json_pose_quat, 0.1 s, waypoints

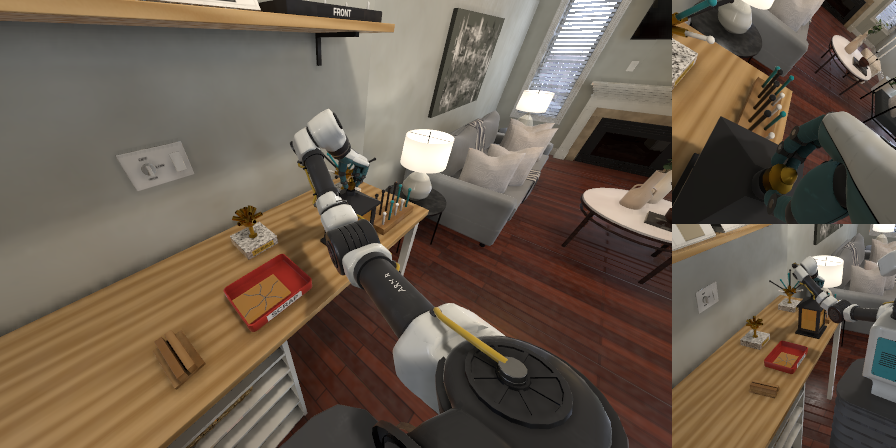R 566 -499 262, 0 1 -100, -1 -100 -1, 22, tips 16 29 124, 24 66 125, 6 67 124, -10 43 56, -22 42 51. Base. Head -37 38. Camera 66 -56 625, 62 -47 -62, -61 -80 0
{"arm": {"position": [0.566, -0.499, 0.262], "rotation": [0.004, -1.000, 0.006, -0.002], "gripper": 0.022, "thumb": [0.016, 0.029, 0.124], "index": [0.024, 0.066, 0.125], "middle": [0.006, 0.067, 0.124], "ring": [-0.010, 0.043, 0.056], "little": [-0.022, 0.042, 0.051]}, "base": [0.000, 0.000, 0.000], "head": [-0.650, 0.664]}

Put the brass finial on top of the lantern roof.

{"arm": {"position": [0.565, -0.499, 0.260], "rotation": [0.000, -0.990, 0.141, 0.000], "gripper": 0.008, "thumb": [0.018, 0.046, 0.119], "index": [0.023, 0.058, 0.122], "middle": [0.006, 0.059, 0.122]}, "head": [-0.646, 0.664]}
